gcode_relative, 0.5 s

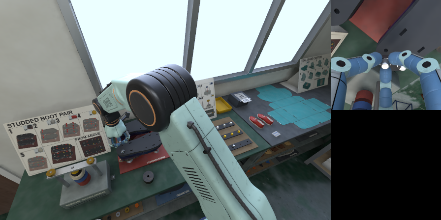R 505 253 171, 0 1 -100, -98 -21 0, 12, tips 0 -15 145, 12 6 146, -12 7 146. Base. Camera 47 181 767, 69 -26 -68, -35 -94 0

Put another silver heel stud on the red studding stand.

G91 G1 X1.7 Y-2.9 Z-17.9 A0.0 B0.0 C0.0 S0.0
